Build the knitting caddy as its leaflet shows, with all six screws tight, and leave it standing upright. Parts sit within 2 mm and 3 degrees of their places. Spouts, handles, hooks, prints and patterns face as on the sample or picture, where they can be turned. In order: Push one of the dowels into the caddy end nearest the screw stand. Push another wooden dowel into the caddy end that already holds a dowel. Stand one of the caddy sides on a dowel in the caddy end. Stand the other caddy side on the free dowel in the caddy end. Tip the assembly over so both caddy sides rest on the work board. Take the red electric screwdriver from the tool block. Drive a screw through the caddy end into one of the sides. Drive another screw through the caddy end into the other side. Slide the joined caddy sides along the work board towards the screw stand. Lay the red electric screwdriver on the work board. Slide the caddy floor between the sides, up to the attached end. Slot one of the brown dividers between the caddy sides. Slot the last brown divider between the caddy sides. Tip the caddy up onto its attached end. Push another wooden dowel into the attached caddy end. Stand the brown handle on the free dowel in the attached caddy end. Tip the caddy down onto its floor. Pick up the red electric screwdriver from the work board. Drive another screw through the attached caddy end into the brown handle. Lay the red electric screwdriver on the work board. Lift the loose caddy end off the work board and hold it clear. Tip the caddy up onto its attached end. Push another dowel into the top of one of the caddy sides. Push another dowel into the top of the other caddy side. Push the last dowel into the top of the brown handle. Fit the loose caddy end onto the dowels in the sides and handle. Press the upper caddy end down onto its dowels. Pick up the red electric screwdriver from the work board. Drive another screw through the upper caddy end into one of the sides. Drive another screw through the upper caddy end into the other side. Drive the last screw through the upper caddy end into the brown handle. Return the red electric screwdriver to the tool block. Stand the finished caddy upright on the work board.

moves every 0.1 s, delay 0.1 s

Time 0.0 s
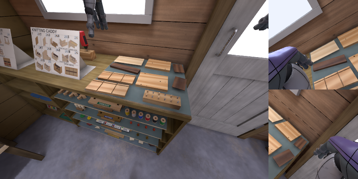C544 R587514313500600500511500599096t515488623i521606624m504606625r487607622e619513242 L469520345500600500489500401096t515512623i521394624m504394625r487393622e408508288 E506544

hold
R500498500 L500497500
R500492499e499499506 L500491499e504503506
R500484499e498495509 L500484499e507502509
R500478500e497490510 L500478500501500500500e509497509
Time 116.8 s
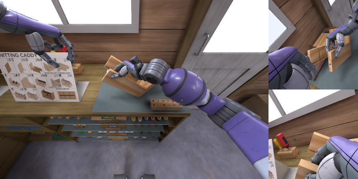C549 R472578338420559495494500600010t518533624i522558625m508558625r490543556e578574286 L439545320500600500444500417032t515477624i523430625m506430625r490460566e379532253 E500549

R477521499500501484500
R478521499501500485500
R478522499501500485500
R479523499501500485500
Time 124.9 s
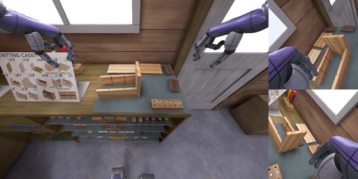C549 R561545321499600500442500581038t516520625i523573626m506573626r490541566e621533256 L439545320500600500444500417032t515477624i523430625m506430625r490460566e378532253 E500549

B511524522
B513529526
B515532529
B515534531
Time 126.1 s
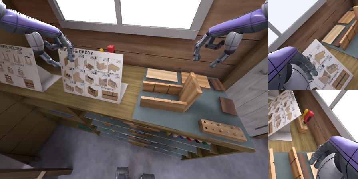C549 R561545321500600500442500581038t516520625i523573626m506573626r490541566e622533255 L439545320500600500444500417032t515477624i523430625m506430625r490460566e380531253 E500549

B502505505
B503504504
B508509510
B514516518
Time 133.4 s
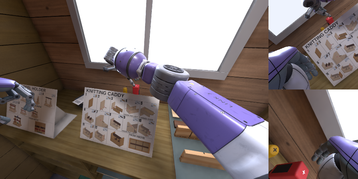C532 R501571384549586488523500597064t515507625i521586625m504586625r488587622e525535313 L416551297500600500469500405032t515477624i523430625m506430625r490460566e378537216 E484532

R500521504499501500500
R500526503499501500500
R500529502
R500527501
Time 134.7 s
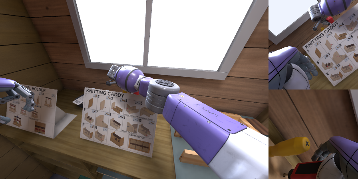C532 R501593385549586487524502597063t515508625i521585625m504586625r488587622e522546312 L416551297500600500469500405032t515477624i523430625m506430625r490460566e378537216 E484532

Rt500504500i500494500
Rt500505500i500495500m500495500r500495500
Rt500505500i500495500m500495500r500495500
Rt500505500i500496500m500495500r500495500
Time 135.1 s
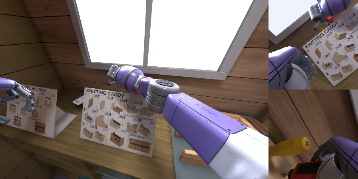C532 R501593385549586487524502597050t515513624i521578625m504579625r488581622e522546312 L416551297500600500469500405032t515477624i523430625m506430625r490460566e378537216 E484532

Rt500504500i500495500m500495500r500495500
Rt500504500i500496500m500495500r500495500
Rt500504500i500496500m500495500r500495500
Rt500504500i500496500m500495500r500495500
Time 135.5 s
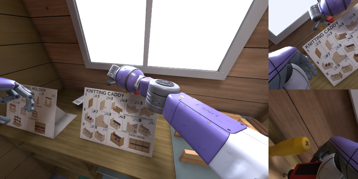C532 R501593385549586487524502597040t515518624i521573625m504573625r488575622e522546312 L416551297500600500469500405032t515477624i523430625m506430625r490460566e378537216 E484532

Rt500499500i500501500m500501500r500494500
Rt501513498i500494499m500497499
Rt502528493i500486497m500493498r500496499
Rt503538487i500480494m500489496r500493498
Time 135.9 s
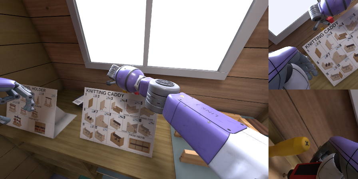C532 R501593385549586487524502597037t516520624i521572625m504572625r488571622e522546312 L416551297500600500469500405032t515477624i523430625m506430625r490460566e378537216 E484532

Rt503536488i500480494m500490497
Rt502536487i500478493m501488496
hold
Ri499478494
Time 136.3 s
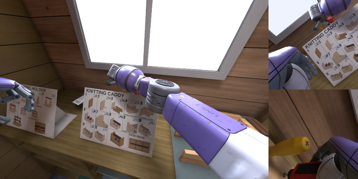C532 R501593385549586486524502597036t516521624i521572625m504571625r487571622e522546312 L416551297500600500469500405032t515477624i523430625m506430625r490460566e378537216 E484532

hold
hold
hold
hold
R500500500500500500500
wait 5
R500496501
R500491501
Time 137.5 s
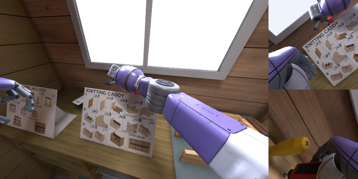C532 R501592385548586486524502597036t516521624i520572625m505571625r487571622e522546312 L416551297500600500469500405032t515477624i523430625m506430625r490460566e378537216 E484532

R500483500
R500476500e503485502
R500470500
R500470500t500536487r501493498
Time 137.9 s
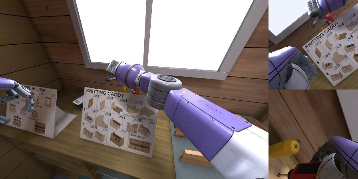C532 R501583385548586486524502597036t517521624i520572625m505571625r487570622e523540313 L416551297500600500469500405032t515477624i523430625m506430625r490460566e378537216 E484532

R499471500
R500475499
R500480500
R500487500
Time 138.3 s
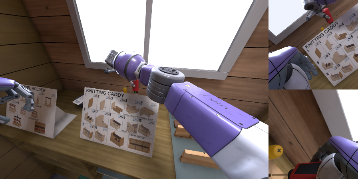C532 R501573385548586486524502597036t516521624i520572625m505571625r488570622e523535312 L416551297500600500469500405032t515477624i523430625m506430625r490460566e378537216 E484532

hold
hold
hold
R500499500
R500498499
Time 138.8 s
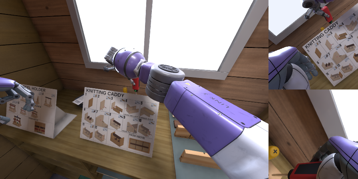C532 R501571385549586486524502597036t516521624i520572625m505571625r488570622e522534312 L416551297500600500469500405032t515477624i523430625m506430625r490460566e378537216 E484532

R501493499500500501500
R504486498500499503500
R509479496500498507500
R515475493501498511500
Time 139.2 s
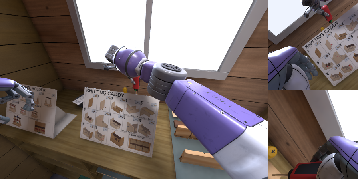C532 R502568385546588487523503597036t516521624i520572625m505571625r488570622e529532314 L416551297500600500469500405032t515477624i523430625m506430625r490460566e378537216 E484532

R522473490501497514500
R525474488501496517500e560496504
R526475487501496518500e559497499
R526476487501495519500
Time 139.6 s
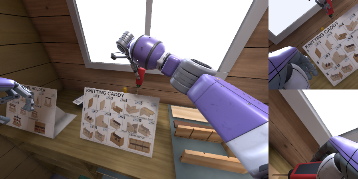C532 R510557381526596491517505598036t516521624i520572625m504571625r488570622e553531316 L416551297500600500469500405032t515477624i523430625m506430625r490460566e378537216 E484532

R527479485501495519500
R528480482501496518500
R528482480501496518500
R529484478501495519500
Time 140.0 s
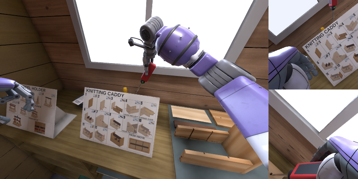C532 R521549374500600494509506599036t516521624i520572625m504571625r488570622e575534312 L416551297500600500469500405032t515477624i523430625m506430625r490460566e378537216 E484532

R530484477501495519500t499536487i500478493m500489497r501494499
R530484477501495519500
R529485477501496518500
R529485477501496518500e542505468
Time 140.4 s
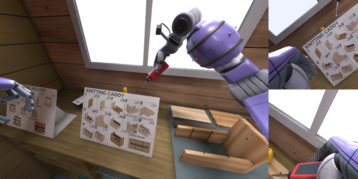C532 R532542365474596495500505600036t515521624i521571625m504572625r488571622e595539302 L416551297500600500469500405032t515477624i523430625m506430625r490460566e378537216 E484532

R529485477501495518500
R529486478501495519500
R528486479501495518500
R525488481500496516500
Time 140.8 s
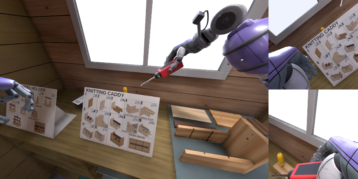C532 R544536355449586494492502600036t514521624i521571625m504572625r488571622e611540285 L416550297500600500469500405032t515477624i523430625m506430625r490460566e378537216 E484532

R519490485500497512500
R512493490500498508500
R505497496500499504500
Rt502537487r500492498
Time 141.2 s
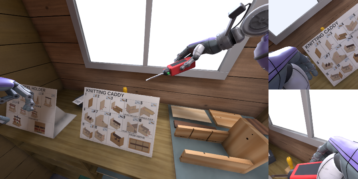C532 R550532349437577492488500599036t514521624i521571625m504572625r488571622e617538276 L416550297500600500469500405032t515477624i523430625m506430625r490460566e378537216 E484532

hold
R501499500
hold
B498497497
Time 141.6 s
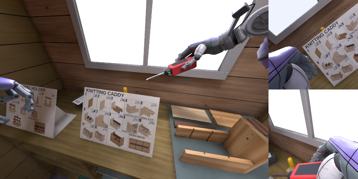C532 R550532349436577492488500599036t514521624i521571625m504572625r488571622e617538276 L416550297500600500469500405032t515477624i523430625m506430625r490460566e378537216 E484532

B495491493
Rt503537487 B491485488
B488480483
B485475479
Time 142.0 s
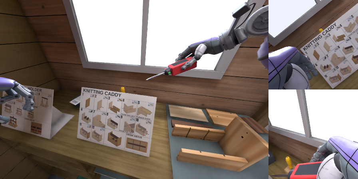C532 R551532349437577492488500599036t515521624i521571625m504572625r488571622e619538274 L416551297500600500469500405032t515477624i523430625m506430625r490460566e380537217 E484532

B482471475
B480468473
B479466471
B479465470
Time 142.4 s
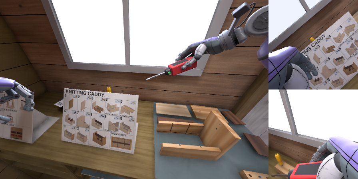C532 R551532349436577492488500599036t515521624i521571625m504571625r488571622e620538274 L416551297500600500469500405032t515477624i523430625m506430625r490460566e380537217 E484532

B478465470
B478465470
B480467472
B482471475
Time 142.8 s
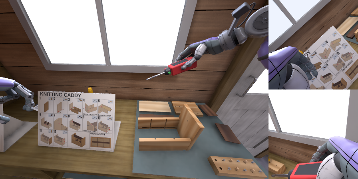C532 R550532349436577492488500599036t515521624i521571625m504571625r488571622e619538274 L416550297500600500469500405032t515477624i523430625m506430625r490460566e380537217 E484532

B484474478
B487479482
B491484486
B494490491
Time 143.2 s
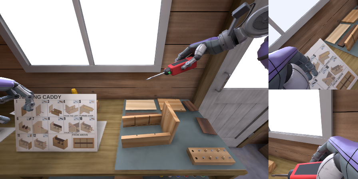C532 R550532349436577492488500599036t515521624i521571625m504571625r488571622e618538275 L416550297500600500469500405032t515477624i523430625m506430625r490460566e378537217 E484532

B497495496
Rt504537487 B499497498
B499493495
B497488491
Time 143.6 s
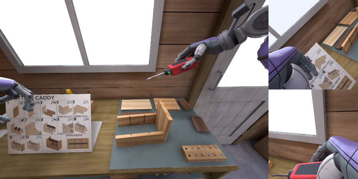C532 R550532349437577492488500599036t516520624i521571625m504571625r488571622e618538276 L416551297500600500469500405032t515477624i523430625m506430625r490460566e379537217 E484532

B495481486
B493476483
B492472480
B491470477
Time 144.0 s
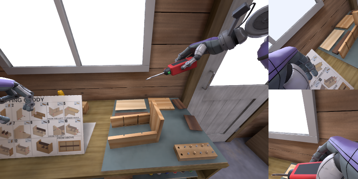C532 R550532349437577492488500599036t516520624i521571625m504571625r488570622e619538275 L416551297500600500469500405032t515477624i523430625m506430625r490460566e380537217 E484532

B490467475
B489464473
B489463473
B489463472
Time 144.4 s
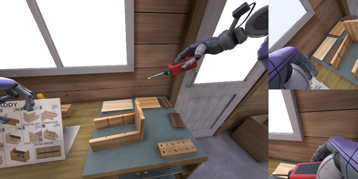C532 R551532349437577492488500599036t516520624i521571625m504571625r488570622e620538275 L416551297500600500469500405032t515477624i523430625m506430625r490460566e380537218 E484532

B490465473
B491467475
B491469477
Rt501537487 B492472479
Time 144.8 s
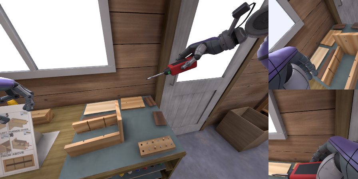C532 R550532349436577492488500599036t516520624i521571625m504571625r488570622e620538275 L416551297500600500469500405032t515477624i523430625m506430625r490460566e380537217 E484532

B493476481
B494480485
R498499500 B496485489
B498490493
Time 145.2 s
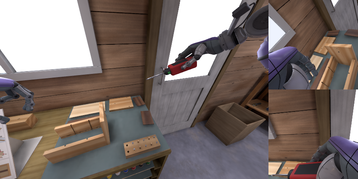C532 R550532349436577492488500599036t516520624i521571625m504571625r488570622e618538276 L416550297500600500469500405032t515477624i523430625m506430625r490460566e378537217 E484532

hold
hold
hold
hold
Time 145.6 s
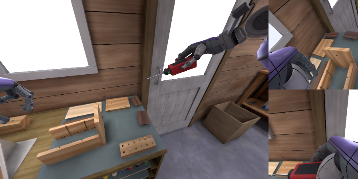C532 R550532349436577492488500599036t516520624i521571625m504571625r488570622e617538276 L416551297500600500469500405032t515477624i523430625m506430625r490460566e378537216 E484532

hold
hold
hold
hold
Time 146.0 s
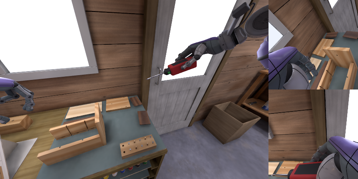C532 R550532349436577492488500599036t516520624i521571625m504571625r488570622e617538276 L416550297500600500469500405032t515477624i523430625m506430625r490460566e378537216 E484532

E506507
E526527
E550552
E564566
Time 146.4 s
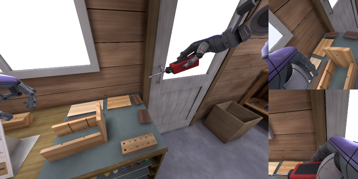C535 R557531346436577496493500600036t516520624i521571625m504571625r488570622e619537270 L420549302500600500464500407032t515477624i523430625m506430625r490460566e377536223 E487535

E557559
hold
hold
hold
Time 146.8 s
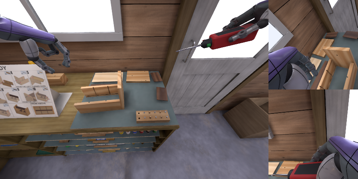C548 R581526333437577510515500599036t516520624i521571625m504571625r488570622e625533244 L438545319500600500444500417032t515477624i523430625m506430625r490460566e379532252 E499548

hold
hold
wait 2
R498501499501498499500
R497502498503495497500
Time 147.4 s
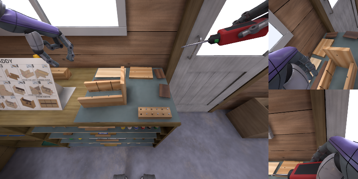C549 R582526332437577510516500599036t516520624i521571625m504571625r488570622e625532243 L439545320500600500444500417032t515477624i523430625m506430625r490460566e379531253 E500549

R494505497505492496500
R492507495507489494500
R490509494508487493500t500537486
R490509494509486492500
